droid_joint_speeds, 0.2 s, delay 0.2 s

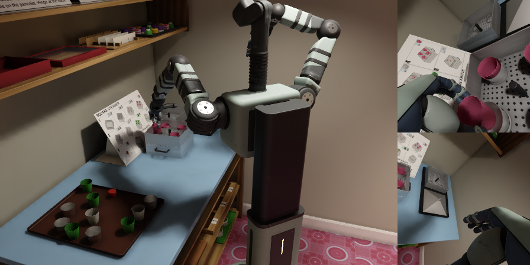R joints 170 39 64 107 83 -32 -27, 402 -204 517, -1 0 -100, 100 0 -1, 81, tips 13 -10 103, 18 89 104, 3 90 105, -11 90 102. L joints 121 -4 -10 79 -9 -4 6, 656 217 158, 0 1 -100, -100 -1 0, 44, tips 12 -8 105, 20 -65 105, 5 -65 106, -9 -34 54. Torso joints 776. Base. Camera -957 675 863, 84 -36 -42, -41 -91 -3

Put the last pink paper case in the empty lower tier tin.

[0.00, 0.00, 0.00, 0.00, 0.00, 0.00, 0.00, 0.00, 0.000, 0.000, 0.000, 0.000, 0.000, 0.000, 0.000, 0.000, 0.000, 0.000, 0.000, 0.000, -0.01, 0.01, 0.00, 0.00, 0.00, 0.01, -0.01, 0.50, 0.005, 0.000, 0.000, 0.000, 0.000, 0.000, 0.000, 0.000, 0.000, 0.000, 0.000, 0.000, 0.000, 0.000, 0.000, 0.00]
